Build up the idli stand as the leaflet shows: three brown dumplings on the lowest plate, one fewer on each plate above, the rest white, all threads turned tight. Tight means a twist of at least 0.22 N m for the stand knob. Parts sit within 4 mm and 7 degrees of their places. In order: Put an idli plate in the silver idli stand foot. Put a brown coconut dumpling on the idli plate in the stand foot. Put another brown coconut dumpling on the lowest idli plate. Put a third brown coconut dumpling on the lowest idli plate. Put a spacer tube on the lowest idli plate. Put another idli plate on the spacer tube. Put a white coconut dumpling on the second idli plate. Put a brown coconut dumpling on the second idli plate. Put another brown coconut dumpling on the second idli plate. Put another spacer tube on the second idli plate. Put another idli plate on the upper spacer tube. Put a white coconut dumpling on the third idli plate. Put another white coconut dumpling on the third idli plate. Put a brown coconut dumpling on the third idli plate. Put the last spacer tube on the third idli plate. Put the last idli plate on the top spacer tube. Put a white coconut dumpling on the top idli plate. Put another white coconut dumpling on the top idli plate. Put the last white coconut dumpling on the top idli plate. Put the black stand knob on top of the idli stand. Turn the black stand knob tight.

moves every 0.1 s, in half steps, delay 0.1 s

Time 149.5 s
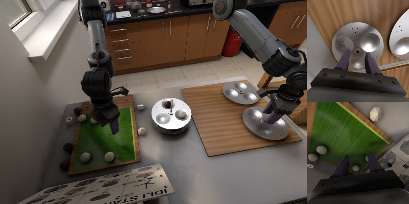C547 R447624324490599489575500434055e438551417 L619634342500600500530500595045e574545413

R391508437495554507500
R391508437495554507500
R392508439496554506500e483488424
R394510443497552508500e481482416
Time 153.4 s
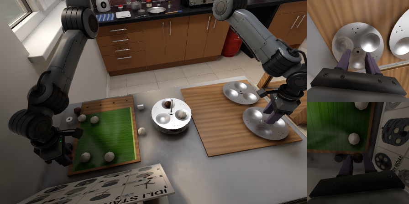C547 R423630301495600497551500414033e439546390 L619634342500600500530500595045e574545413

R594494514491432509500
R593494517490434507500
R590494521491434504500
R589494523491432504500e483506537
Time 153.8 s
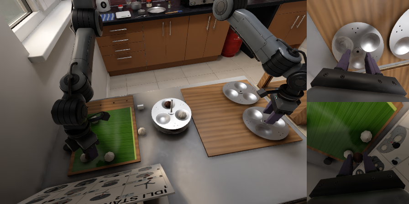C547 R444628305492599486587500451033e438549400 L619634342500600500530500595045e574545413

R588494526488432503500
R586494529487434502500
R588494535488434499500
R585494538489434496500
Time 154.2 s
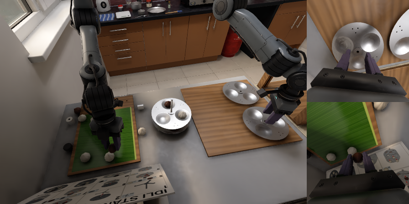C547 R464627312499597476600501501033e433550408 L619634342500600500530500595045e574545413

R585492543489434496500
R585492547489434496500
R583494551490432494500
R580492554491432491500
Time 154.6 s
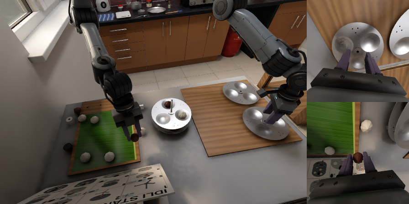C547 R483625322516594471587501550033e430550413 L619634342500600500530500595045e574545413

R579492562491434491500
R576494565493436490500
R570494562495440489500
R561492552496448491500
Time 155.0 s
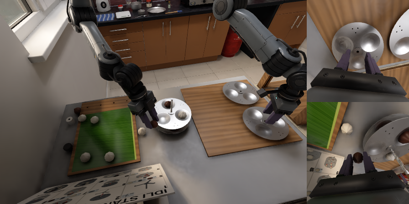C547 R500624336535591479551500586033e428550414 L619634342500600500530500595045e574545413

R543494537497462495500
R524498522500476496500
R510500511
hold
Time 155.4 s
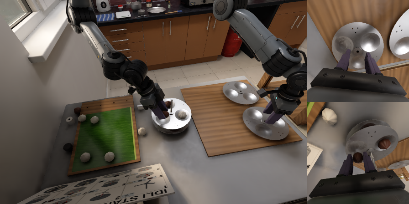C547 R508623343543589487528500596033e428550412 L619634342500600500530500595045e574545413

hold
hold
hold
R501504497
R501510497
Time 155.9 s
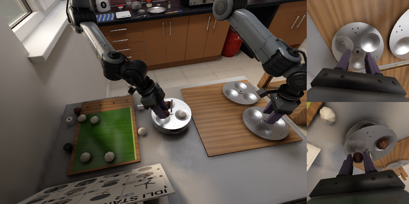C547 R509623343543589487528500596033e429550412 L619634342500600500530500595045e574545413

R501520497
R501526497
R501520497
R499512498500500500515
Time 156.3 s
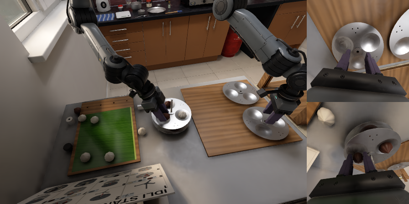C547 R509628342544589487528500596033e429550410 L619634342500600500530500595045e574545413

R498508501
hold
R500500500
R500496500
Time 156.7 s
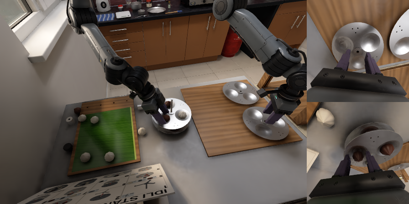C547 R509629343544589487528500596048e430550410 L619634342500600500530500595045e574545413

R500484500
R500474500
R500468500
R500468500
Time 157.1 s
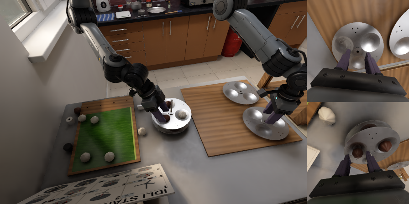C547 R509624343543589487528500596048e429550411 L619634342500600500530500595045e574545413

R500480500
hold
hold
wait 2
R500500500501494506500
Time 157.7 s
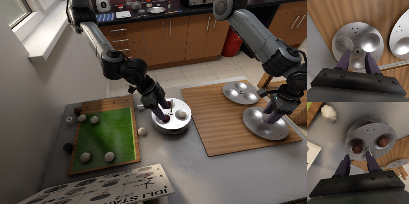C547 R509621343543589487528500596048e429550411 L619634342500600500530500595045e574545413

R503500501503484514500
R506500499505472524500
R506502499506460535500
R505500497503452543500
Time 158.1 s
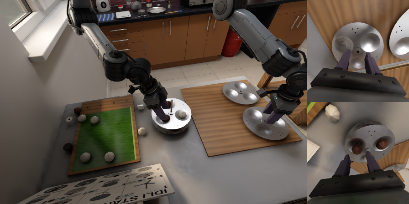C547 R510621343532595496512500599048e435549401 L619634342500600500530500595045e574545413

R505502497500450545500
R505520497498460537500
R502538499497472526500
R497540499497486512500
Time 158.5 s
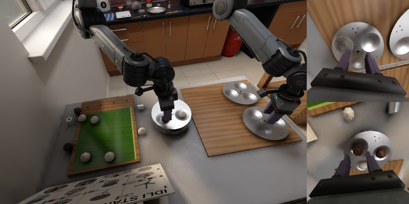C547 R511624342504600501480500598048e445546388 L619634342500600500530500595045e574545413

R497534499497496504485
R497520499
hold
hold
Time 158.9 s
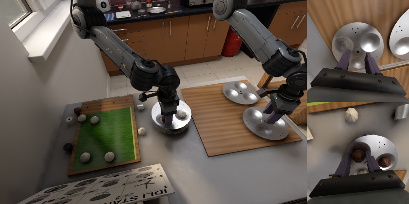C547 R510630342500600499476500597038e445545386 L619634342500600500530500595045e574545413

R501500502502500499493
hold
hold
hold
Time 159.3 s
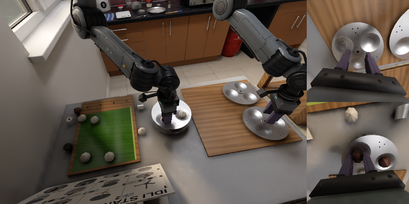C547 R510630342500600500476500597032e445545386 L619634342500600500530500595045e574545413

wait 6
R499498498
hold
R497500499
R495500503
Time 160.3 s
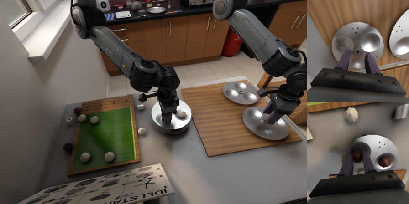C547 R510630342500600500476500597031e445545386 L619634342500600500530500595045e574545413

R491500504
R490500503
R492500502
R492500502
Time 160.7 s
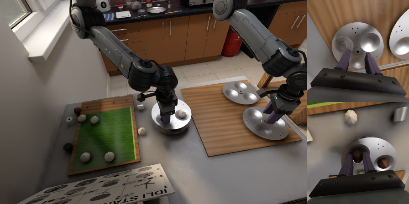C547 R508630342500600500476500597031e443545387 L619634342500600500530500595045e574545413

R493500504
R495500503
R495500503
hold
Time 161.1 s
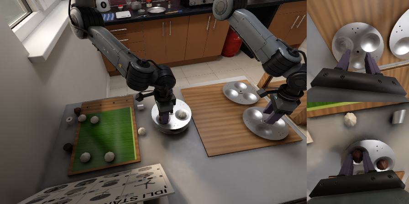C547 R507630343500600500476500597031e442546388 L619634342500600500530500595045e574545413

R498500501500502500516
hold
hold
hold
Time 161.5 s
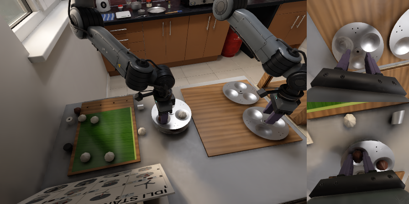C547 R507630343500600500477500597040e442546388 L619634342500600500530500595045e574545413

hold
hold
R500498500
R499486498
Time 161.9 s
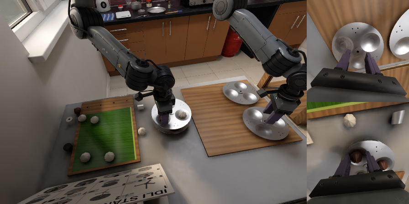C547 R507630343500600500477500597047e442546388 L619634342500600500530500595045e574545413

R499472498
R500464500
R501466502
R501480502
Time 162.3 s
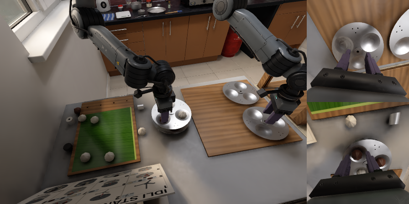C547 R507624343500600500477500597047e443547391 L619634342500600500530500595045e574545413

R502494499
hold
hold
hold
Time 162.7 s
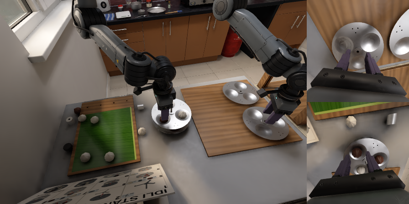C547 R507622343500600500477500597047e444547391 L619634342500600500530500595045e574545413

R501506497
R503516496
R502526495
R503534496
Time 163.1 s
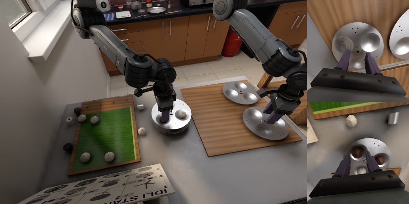C547 R507626342500600500477500597047e443546389 L619634342500600500530500595045e574545413

R501530497
R499520498500500500484
hold
hold
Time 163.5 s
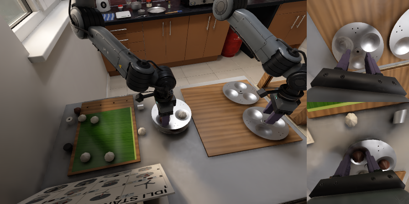C547 R507630342500600500477500597047e443545387 L619634342500600500530500595045e574545413

hold
hold
hold
hold
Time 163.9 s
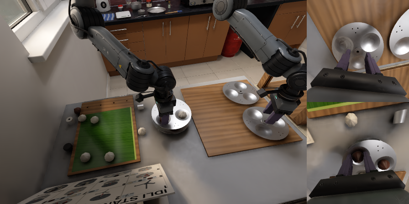C547 R507630342500600500477500597034e443545387 L619634342500600500530500595045e574545413

hold
hold
R499500503
R500500504
R498500505
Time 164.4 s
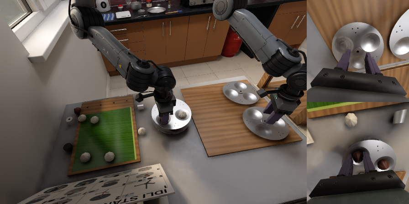C547 R507630342500600500477500597032e443545387 L619634342500600500530500595045e574545413

R497500504
hold
R501500502500500500515
R501500502
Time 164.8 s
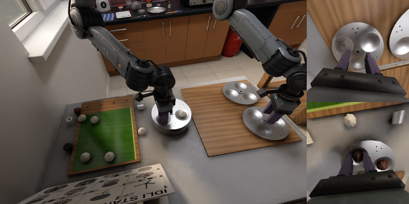C547 R507630343500600500477500597032e442546388 L619634342500600500530500595045e574545413

hold
hold
hold
hold
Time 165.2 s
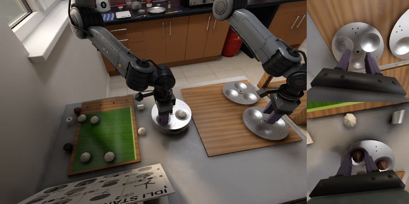C547 R507630343500600500477500597047e442546388 L619634342500600500530500595045e574545413

R500498500
R500486500
R497474499
R484470494500500496500
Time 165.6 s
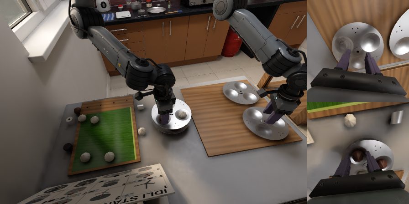C547 R507627343500600500477500597047e442546389 L619634342500600500530500595045e574545413

R465474488502500490500
R433492481506502479500
R412508479507502470500
R395518486508502463500
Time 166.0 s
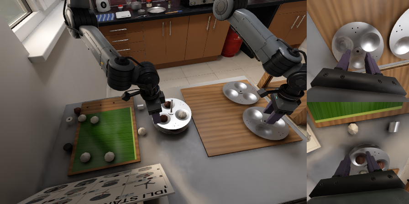C547 R494625339515599503478500597047e430546392 L619634342500600500530500595045e574545413

R399516503509504455500
R418512538511506450500
R447508573511504450500e439496576
R482502600508504456500
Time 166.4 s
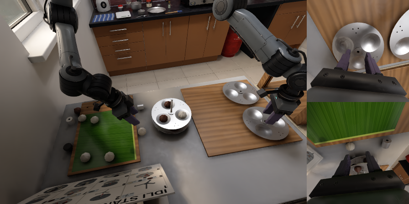C547 R476628347549587510481500598047e413545404 L619634342500600500530500595045e574545413

R511500613507504463500
R520512604506502471500
R518524582504502476500
R510530548502502486500
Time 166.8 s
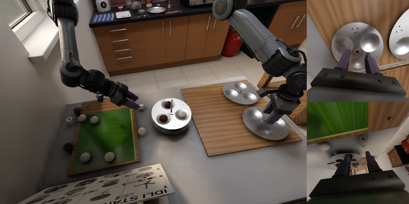C547 R478630369568572512483500599047e409544421 L619634342500600500530500595045e574545413

R505530520
R502518504
hold
hold
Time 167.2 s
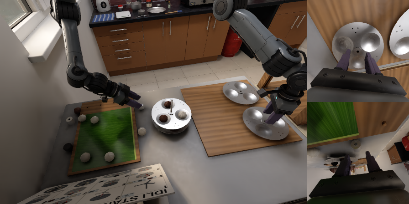C547 R479634372570571512483500599047e410545422 L619634342500600500530500595045e574545413

hold
hold
R499488498
R499476498500500504500
R498476496497500521500e495496522
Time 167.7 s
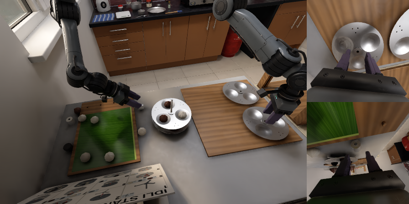C547 R479632371569571512483500599047e409544423 L619634342500600500530500595045e574545413

R496482495494500538500e499496525
R494498492491500554500e504500513
R489514487489500563500e515506499
R489518486490500565500
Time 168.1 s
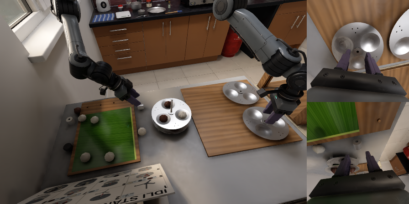C547 R477630370542590507483500599047e410544426 L619634342500600500530500595045e574545413

R489516487490500565500
R488512488490500561500
R489510492491500554500
R490508494492500539500
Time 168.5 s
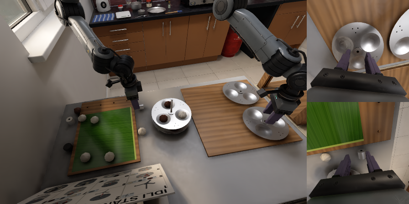C547 R475634367497600500483500599047e415546417 L619634342500600500530500595045e574545413

R494504496496500524500
hold
R500500500499500503500
hold
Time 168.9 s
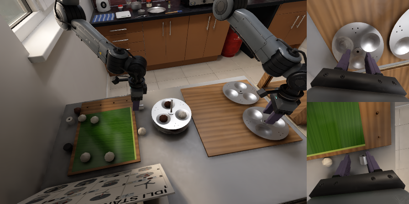C547 R474634367481598497484500599047e416547413 L619634342500600500530500595045e574545413

hold
hold
R503500501501500493500
R504502503503500483500
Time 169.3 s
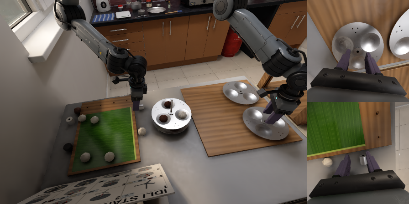C547 R474634366483599497484500599047e416547414 L619634342500600500530500595045e574545413

R506502508506500471500
R512502510508500456500
R512502512509500445500
R512500512510500437500
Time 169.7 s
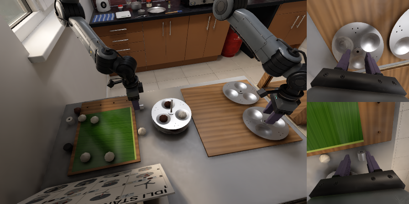C547 R476635369515599502484500599047e413545423 L619634342500600500530500595045e574545413

R513498514511500437500
R512498512510500439500
R509518509508500456500
R504540505505500473500
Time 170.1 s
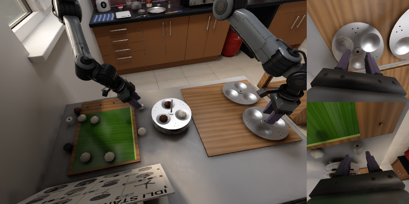C547 R478636371553584509483500599047e411544424 L619634342500600500530500595045e574545413

R504540500
R502530499501500497469
R500516500500500500500
hold
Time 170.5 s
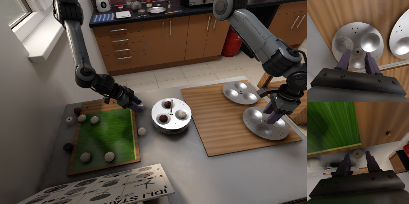C547 R479643371558581510484500599047e413546421 L619634342500600500530500595045e574545413

hold
hold
hold
hold
Re514506511
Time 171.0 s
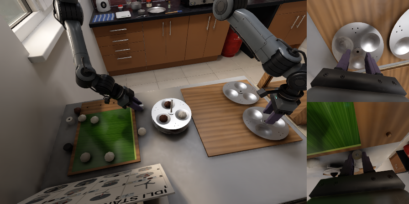C547 R479643371558581510484500599027e413546421 L619634342500600500530500595045e574545413

R500502500e524508517
Re526508516
R501492502
R501478502
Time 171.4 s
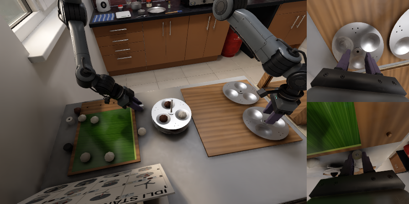C547 R479643371558581510484500599027e417547424 L619634342500600500530500595045e574545413

R506464508497492508500
R520452523495482518500e498496523
R539452539493470530500
R551460546488460539500
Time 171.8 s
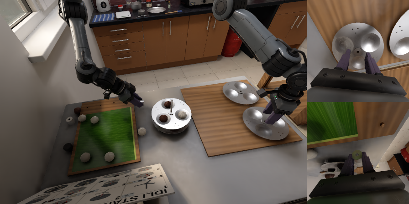C547 R482634375549587512474500597027e417546429 L619634342500600500530500595045e574545413

R554464543482456545500
R553462536477454545500
R551460526474454542500
R548460517468454540500
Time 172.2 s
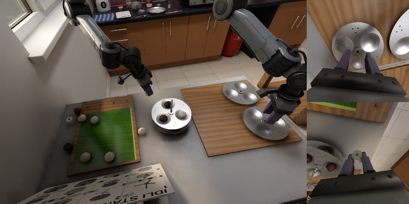C547 R494626384514599509443501582027e421548424 L619634342500600500530500595045e574545413

R545460505465454537500
R541458493463454534500
R539456479461454530500
R536456465459454526500
